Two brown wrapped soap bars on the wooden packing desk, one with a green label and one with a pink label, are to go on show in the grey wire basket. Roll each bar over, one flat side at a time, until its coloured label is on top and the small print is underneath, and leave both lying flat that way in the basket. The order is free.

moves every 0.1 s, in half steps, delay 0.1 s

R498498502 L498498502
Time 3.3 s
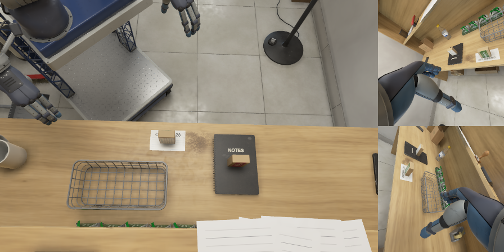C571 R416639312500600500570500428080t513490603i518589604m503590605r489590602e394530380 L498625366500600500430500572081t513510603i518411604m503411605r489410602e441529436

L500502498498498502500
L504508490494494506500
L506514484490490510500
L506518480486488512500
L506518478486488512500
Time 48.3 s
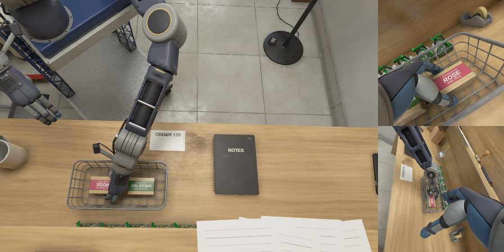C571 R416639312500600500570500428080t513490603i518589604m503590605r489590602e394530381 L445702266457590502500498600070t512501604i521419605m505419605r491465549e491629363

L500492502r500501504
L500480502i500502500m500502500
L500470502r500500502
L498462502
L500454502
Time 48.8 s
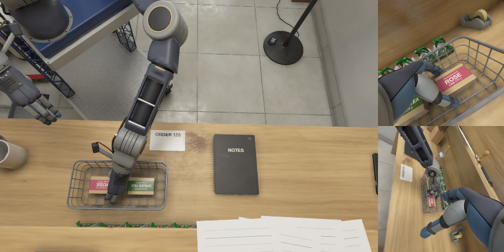C571 R416639312500600500570500428080t513490603i518589604m503590605r489590602e394530381 L445698266457590502500498600071t513502604i520419605m505419605r491466555e491627363

L500444504
L500436514
L500430526e520432518
L500426542
L500426560498500500500
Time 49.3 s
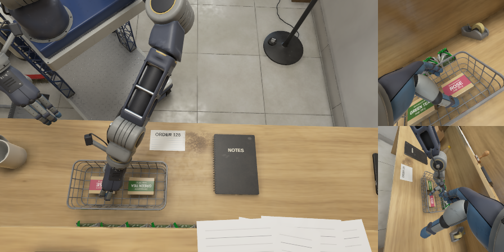C571 R416639312500600500570500428080t513490603i518589604m503590605r489590602e394530381 L445683269457590502500498600070t513502604i520419605m505419605r491466555e495614365

L500430574
L498430578498500500500
L500438570
L500452554
L498470534
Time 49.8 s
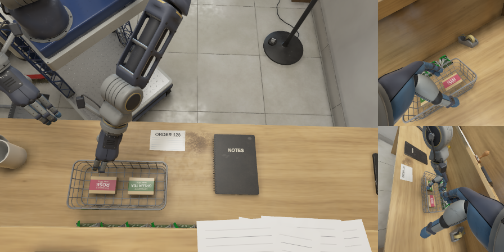C571 R416639312500600500570500428080t513490603i518589604m503590605r489590602e394530381 L445664287457590500500500600070t513502604i520419605m505419605r491466555e501588378

hold
hold
hold
hold
hold
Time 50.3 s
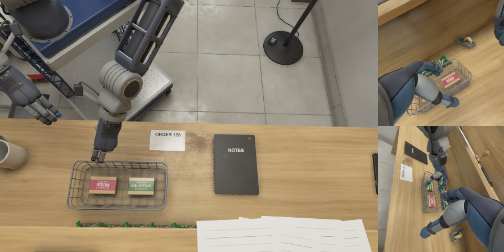C571 R416639312500600500570500428080t513490603i518589604m503590605r489590602e394530381 L445661291457590501500499600070t513502604i520419605m505419605r491466555e502584381

hold
hold
hold
hold
hold
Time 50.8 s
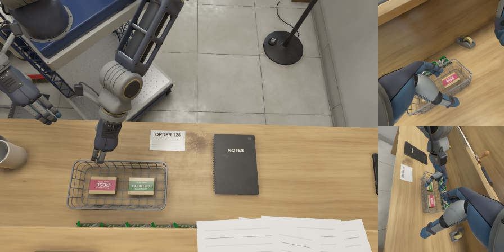C571 R416639312500600500570500428080t513490603i518589604m503590605r489590602e394530381 L445661291457590501500499600070t513502604i520419605m505419605r491466555e502584381

hold
hold
hold
hold
hold
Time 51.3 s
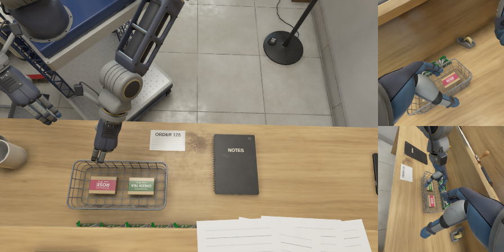C571 R416639312500600500570500428080t513490603i518589604m503590605r489590602e394530381 L445661291457590501500499600070t513502604i520419605m505419605r491466555e502584381

done
